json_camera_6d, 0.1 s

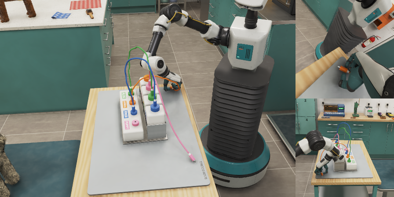R 138 -46 1620, 3 83 56, 93 -23 29, 13, tips 17 27 106, 17 67 108, 6 43 74, -10 41 66, -21 40 59. Base. Camera 1741, -3 -82 -57
{"arm": {"position": [0.138, -0.046, 1.620], "rotation": [-0.368, -0.517, 0.773, 0.930, -0.229, 0.289], "gripper": 0.013, "thumb": [0.017, 0.027, 0.106], "index": [0.017, 0.067, 0.108], "middle": [0.006, 0.043, 0.074], "ring": [-0.010, 0.041, 0.066], "little": [-0.021, 0.040, 0.059]}, "base": [0.000, 0.000, 0.000]}

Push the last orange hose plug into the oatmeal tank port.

{"arm": {"position": [0.138, -0.046, 1.620], "rotation": [-0.368, -0.516, 0.773, 0.930, -0.229, 0.289], "gripper": 0.006, "thumb": [0.017, 0.032, 0.106], "index": [0.017, 0.062, 0.108], "middle": [0.006, 0.043, 0.074], "ring": [-0.010, 0.041, 0.065], "little": [-0.021, 0.040, 0.058]}, "base": [0.000, 0.000, 0.000]}
